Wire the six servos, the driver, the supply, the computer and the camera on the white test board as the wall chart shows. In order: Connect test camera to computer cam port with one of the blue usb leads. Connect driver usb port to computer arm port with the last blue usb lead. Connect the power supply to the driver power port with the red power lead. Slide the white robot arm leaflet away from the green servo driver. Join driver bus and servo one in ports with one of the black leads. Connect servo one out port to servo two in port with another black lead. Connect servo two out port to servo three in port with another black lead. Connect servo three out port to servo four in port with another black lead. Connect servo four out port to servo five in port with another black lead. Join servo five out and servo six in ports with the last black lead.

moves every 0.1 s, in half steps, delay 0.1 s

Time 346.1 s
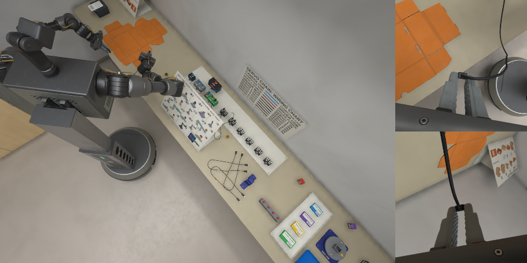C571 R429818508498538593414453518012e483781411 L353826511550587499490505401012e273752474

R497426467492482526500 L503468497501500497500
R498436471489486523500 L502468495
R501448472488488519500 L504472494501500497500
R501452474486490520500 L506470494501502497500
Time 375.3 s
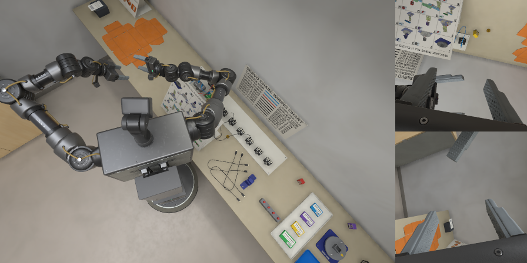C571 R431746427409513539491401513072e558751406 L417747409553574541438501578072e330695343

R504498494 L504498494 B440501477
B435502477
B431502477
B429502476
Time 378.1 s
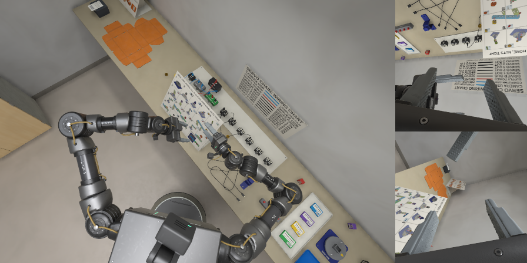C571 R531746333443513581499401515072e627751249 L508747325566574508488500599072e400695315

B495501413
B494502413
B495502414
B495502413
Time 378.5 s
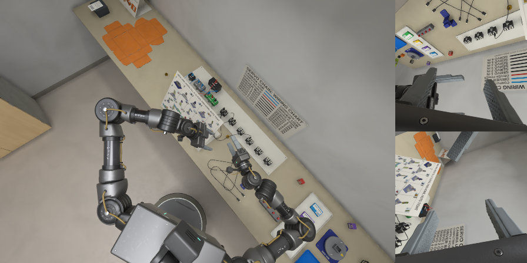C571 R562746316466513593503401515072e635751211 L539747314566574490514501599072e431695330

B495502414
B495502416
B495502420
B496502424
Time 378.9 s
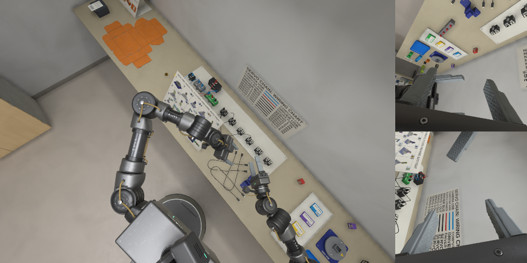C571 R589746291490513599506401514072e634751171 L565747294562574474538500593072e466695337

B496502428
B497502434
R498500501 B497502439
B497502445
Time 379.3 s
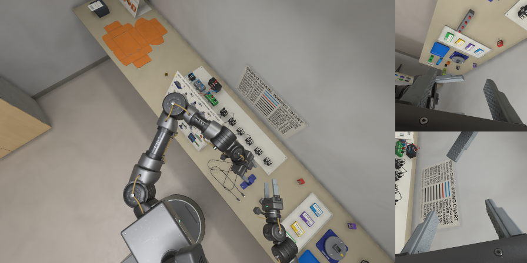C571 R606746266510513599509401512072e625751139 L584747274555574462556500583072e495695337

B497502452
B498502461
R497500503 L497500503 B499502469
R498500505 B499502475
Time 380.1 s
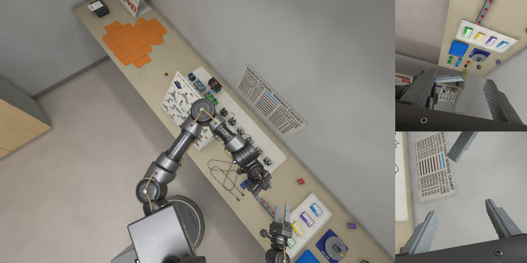C571 R616746241528513595511401510072e612751113 L596747253547575453570500571072e521695331

hold
hold
hold
L499522498 B500500500
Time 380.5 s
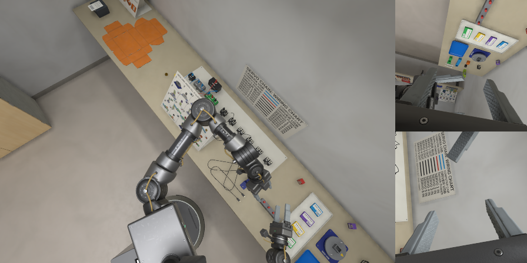C571 R616746241528513595511401510072e612751113 L596747253547574453570500571072e521695331

L497550499
L498580501
L499596503
L498606501
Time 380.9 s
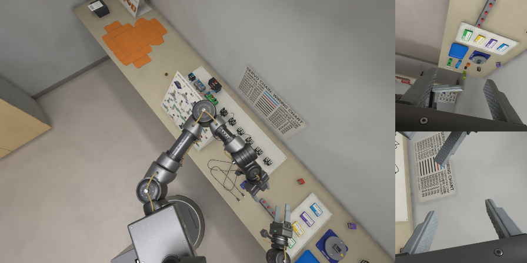C571 R616746241528513595511401510072e612751113 L596755253547575453570500571072e522701332

L497606499e508568504
L497606497
L497606497
L497606499
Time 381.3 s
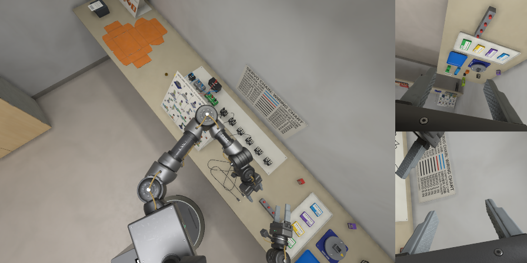C571 R616746241528513595511401510072e612751113 L596777253547575453570500571072e524715333

L496608499
L496608499
L496606499500502500500e497570491
L497604499e496566489
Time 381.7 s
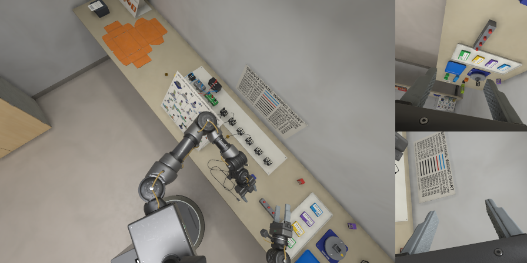C571 R616746241528513595511401510072e612751113 L595799253547575453570500571072e524732332

L497606499e496568484
L497606499e494572483
L497606499e493572479
L497606499e494568477
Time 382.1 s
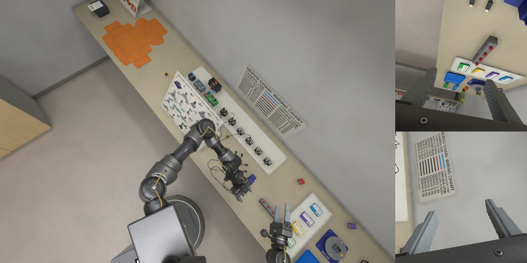C571 R616746241528513595511401510072e612751113 L594821252547575452571501570072e523746329

L496606499e494566472
L497604499e495564470
L497602499e496562465
L497590499e497554467
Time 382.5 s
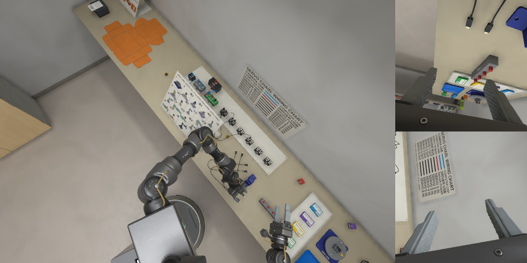C571 R616746241528513595511401510072e612751113 L594842252547575452571501570072e522759323

L498576501e498544471
L498556501
L498538501
L499518498
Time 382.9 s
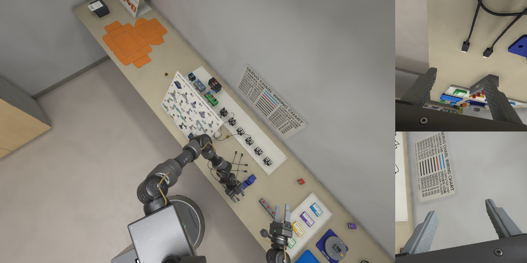C571 R616746241528513595511401510072e612751113 L594859252547575452571501570072e522769317

hold
hold
hold
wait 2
L501498502
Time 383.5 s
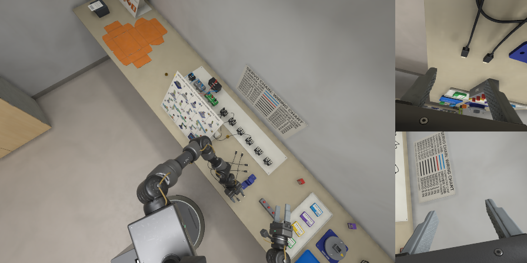C571 R616746241528513595511401510072e612751113 L594861252547575453571500571072e522770316

hold
L501500502
hold
L500500500
hold
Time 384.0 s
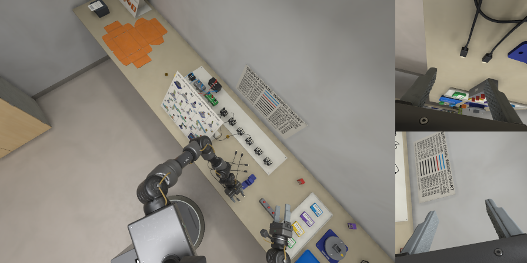C571 R616746241528513595511401510072e612751113 L594861252547575453571500571072e522770316

L503504497500500500460
L511512490499500498460
L517522481499500498460
L520530478500500500472
L520534478
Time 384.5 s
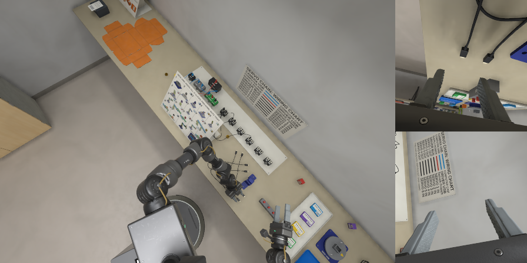C571 R616746241528513595511401510072e612751113 L596863250547574452571500571043e524772313

L517536483
L512534487
L507534491
L506528494
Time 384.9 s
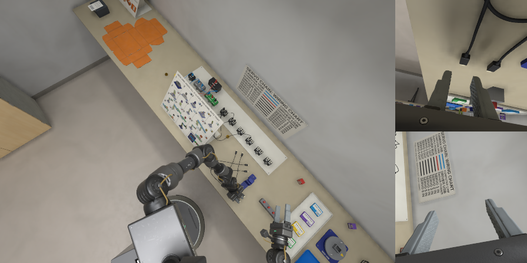C571 R616746241528513595511401510072e612751113 L599870247547574452571501570030e527777306

L503526497
L501520497
L501514502
L500506500
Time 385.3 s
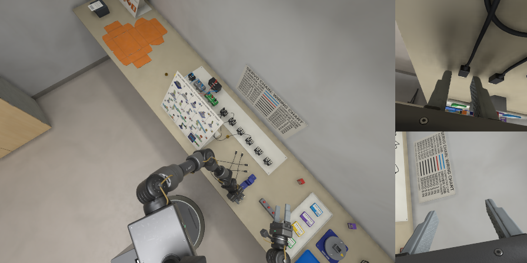C571 R616746241528513595511401510072e612751113 L600876246547574452571500570030e527780301

L500502500
hold
L500500500499500498470
hold
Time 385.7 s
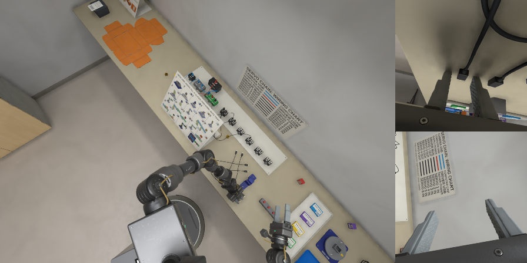C571 R616746241528513595511401510072e612751113 L600876246547574452571500571030e527780300

hold
hold
hold
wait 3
L500478500500498500500
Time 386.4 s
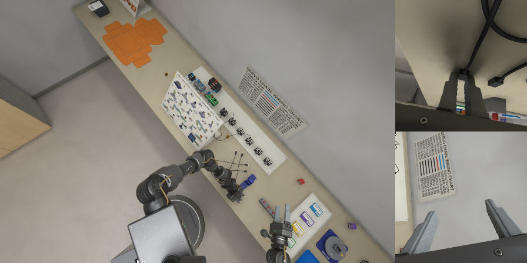C571 R616746241528513595511401510072e612751113 L600876246548574452571500571012e527781300

L500452500496496501500
L502420499488490502500
L500400500480484503500
L500390500474480505500
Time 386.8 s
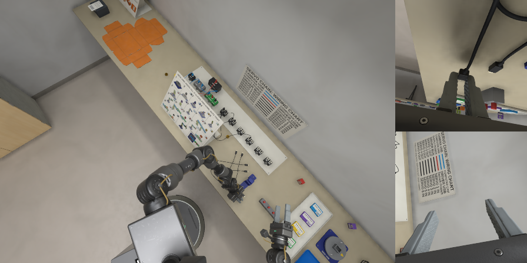C571 R616746241528513595511401510072e612751113 L600868246549573452568503573012e526777306

L500392500470478505500
L501400497468478505500
L502406499470476505500
L500410500470476505500
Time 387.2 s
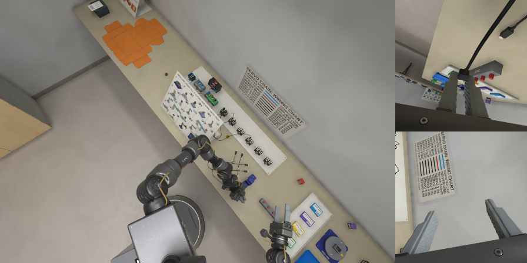C571 R616746241528513595511401510072e612751113 L600846246554564446556520580012e520771318

L497414503470476505500
L496418508468476505500
R496504501 L497424510468476505500e467488527
R491522505499496498500 L496432512470476505500
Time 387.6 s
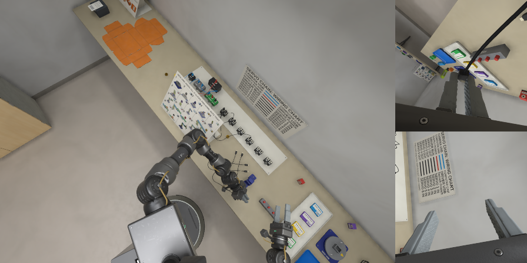C571 R616746241528513595511401510072e612751113 L600829246562555444541539583012e513768325

R484548508499494496500 L495438515470476505500
R475576513499490496500 L494446519470476505500
R466594519501490496500 L494452519470476505500
R463604520501490496500 L495458521470476505500
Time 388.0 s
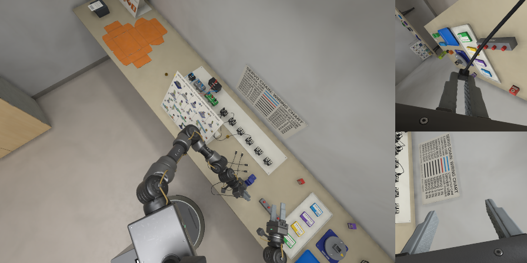C571 R613754243524513596509401512072e609758114 L599816249570545444525557578012e505767329

R463604520501490496460 L493468522470476505500
R463604520502492495460e460568512 L493474522469476503500
R463606520503494497460 L491484522469474503500
R463604520504496499460 L492494524471474502500
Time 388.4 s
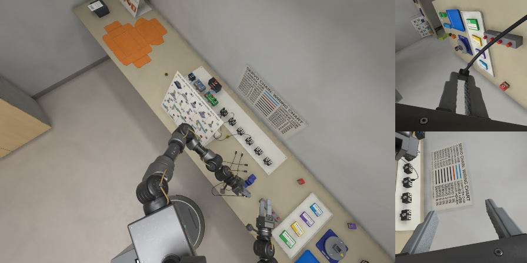C571 R606776247518512598505401511069e601773116 L598808254578536448511574567012e498769331

R464604519502498499473 L492502526471476502500
R464604519502502499500 L491512527471476502500
R464602519503502501500 L491520527471474502500
R463604520503504501500 L489530527471474502500
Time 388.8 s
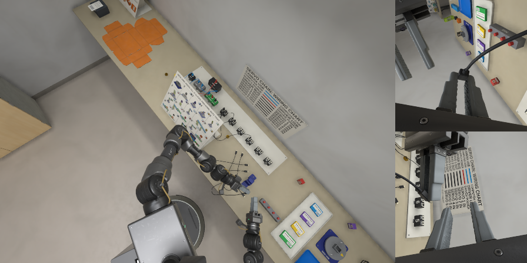C571 R599797251517510598504401510028e591786120 L596808259585527456499586551012e490775330

R464604519501506502500e446550532 L489538527471474502500
R464606519499508504500e443548536 L489546529470474500500
R466604519499510504500e440546539 L490554531470474500500
R464606519498510505500 L489566534470474500500
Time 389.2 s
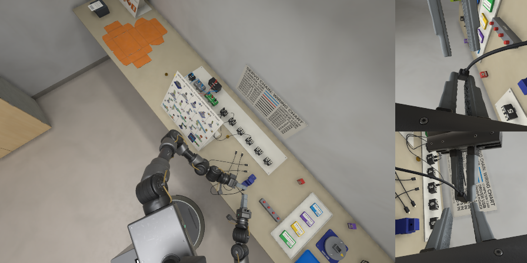C571 R591818255520509598506400508028e579797126 L594816265592521467490595531012e482783325

R467600520497510503500 L489570534471474498500e477544455
R475584526495510504500 L487578535471472498500e480548450
R484566533495508504500 L487582535471472498500e481550443
R498540535497506503500 L488576532476476498500
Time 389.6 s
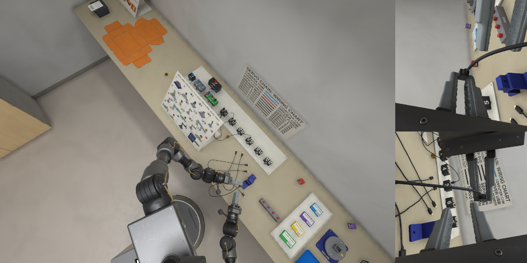C571 R585838260526511596509401509028e567805135 L592830272597514480488599509012e477792316

R505520530 L491564527482480498500
R504508518 L494548519487486498500
L496534512489490500500
L498518507494494500500
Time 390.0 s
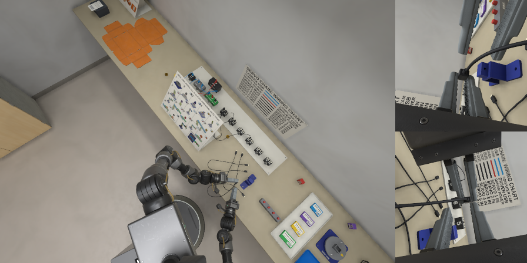C571 R585844266528513595510401510028e563806143 L590843277599510492489599493012e475800306

hold
L500500500
hold
hold
R503500509
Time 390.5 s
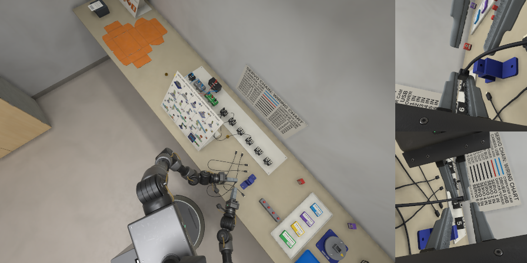C571 R585844266528513595511401511028e563806143 L589846278599510495489599490012e475801304

R509502520
R512504528
R510504528
R509504524
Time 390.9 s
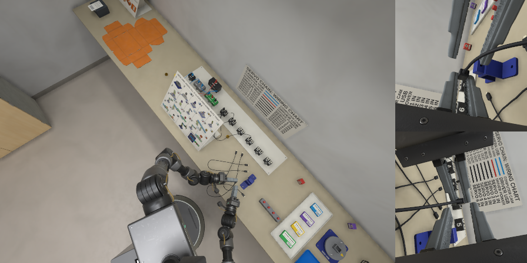C571 R587844270528513595511401510028e563806147 L589846278599510495489599490012e475801304

R507502521
R505502515
R503500514
hold
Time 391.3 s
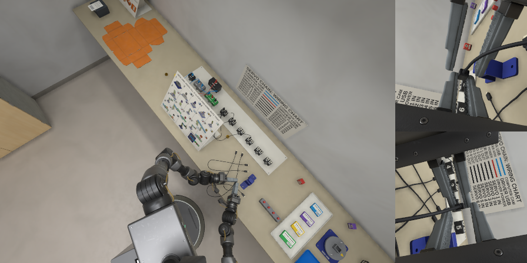C571 R588845274528513595511401510028e563806152 L589846278599510495489599490012e475801304

hold
hold
R500500500500500500472
hold
R500500500
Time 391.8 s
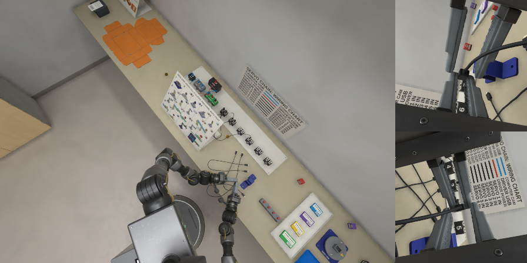C571 R588845274528513595511401511028e563805153 L589846278599510495489599490012e475801304

hold
hold
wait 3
L500500500500500500514
L500500500500500500512
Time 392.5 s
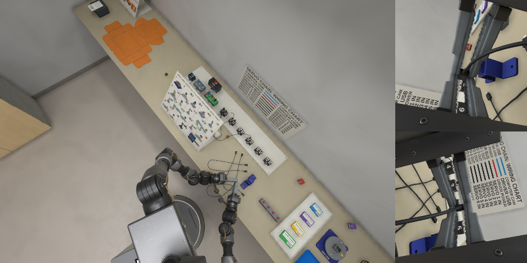C571 R588845274528513595511401510012e563805153 L589846278599510495489599490012e475801304

hold
hold
hold
hold
R498498488 L485498501
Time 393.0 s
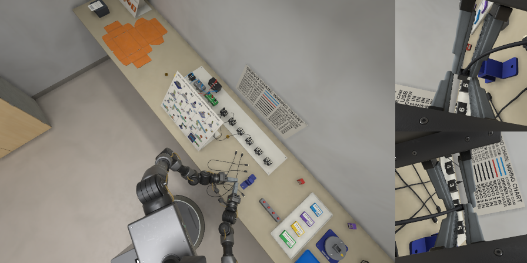C571 R588845274528513595511401511012e563805153 L589846278599510495489599490024e475801304

R493496469501500502500 L463496503
R493494439496502506500 L450498497508500504500
R500492413491504512500 L454502489520502508500
R512492398487504517500 L475506479529502511500
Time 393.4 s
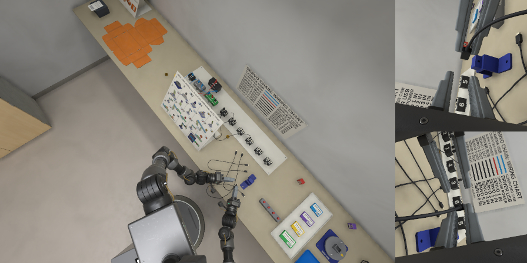C571 R587844266529516594513402513012e564806146 L582845278599512495488599493024e470800306

R522492392485504523500 L497512475535502513500
R525494393484506525500e536468393 L515514476537502514500
R524494391484506527500 L519516476537504514500
R521494393482506528500 L517514477535502515500
